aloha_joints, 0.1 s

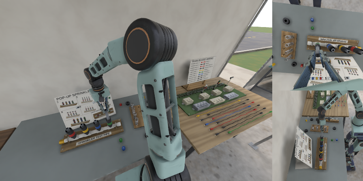R joints 5 22 32 105 -14 57 12, 460 168 260, 0 0 -100, -36 93 0, 17. Torso joints 405. Base. Camera 1 106 753, 74 -27 -62, -34 -94 0
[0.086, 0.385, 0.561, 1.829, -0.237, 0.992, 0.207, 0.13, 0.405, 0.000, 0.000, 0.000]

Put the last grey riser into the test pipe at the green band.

[0.100, 0.410, 0.582, 1.849, -0.268, 0.958, 0.234, 0.09, 0.406, 0.000, 0.000, 0.000]
